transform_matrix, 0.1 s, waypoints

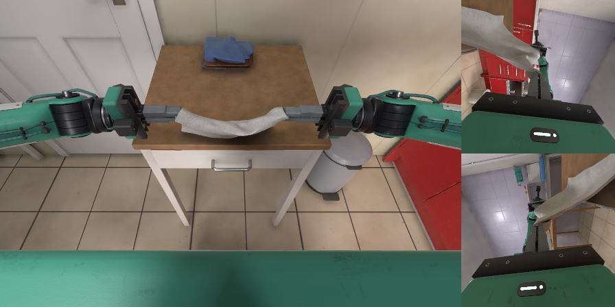R 454 -123 946, 2 100 1, 4 0 -100, 3. L 450 112 951, 2 -100 1, -3 1 100, 2. Base. Head 0 56. Camera 125 0 1289, 56 0 -83, 0 -100 0
right matrix: 0.999 0.039 0.021 0.454 -0.021 0.005 1.000 -0.123 0.039 -0.999 0.005 0.946; gripper: 0.003
left matrix: 0.999 -0.033 0.017 0.450 0.017 0.009 -1.000 0.112 0.033 0.999 0.010 0.951; gripper: 0.002
base: 0.000 0.000 0.000
head: 0.001 0.977

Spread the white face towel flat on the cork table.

right matrix: 0.999 0.041 0.021 0.454 -0.021 0.005 1.000 -0.125 0.041 -0.999 0.005 0.946; gripper: 0.000
left matrix: 0.999 -0.035 0.017 0.450 0.018 0.009 -1.000 0.113 0.035 0.999 0.010 0.950; gripper: 0.000
base: -0.001 0.000 0.000
head: 0.001 0.964
